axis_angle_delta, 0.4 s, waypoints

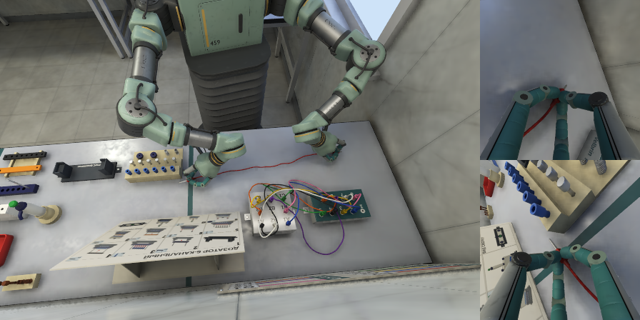R 479 -250 32, 0 -71 -71, 0 71 -71, 3, tips 0 -6 141, 11 2 143, -11 2 143. L 523 325 30, 12 70 -71, 12 70 71, 3, tips 0 6 140, 11 -2 143, -11 -2 143. Base. Camera 819 -153 777, -44 12 -89, 28 96 0

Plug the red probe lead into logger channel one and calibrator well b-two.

right position: 2.5 4.1 8.0; rotation: 0.64 -0.51 -0.57 16.0; gripper: 0.3; thumb: 0.0 0.7 -0.4; index: -2.5 -0.7 -1.6; middle: 2.4 -0.7 -1.6
left position: 2.8 -1.5 7.4; rotation: -0.77 -0.35 0.54 15.9; gripper: 0.3; thumb: 0.0 -0.6 -0.3; index: -2.5 0.6 -1.7; middle: 2.4 0.7 -1.6
base: 0.0 0.0 0.0
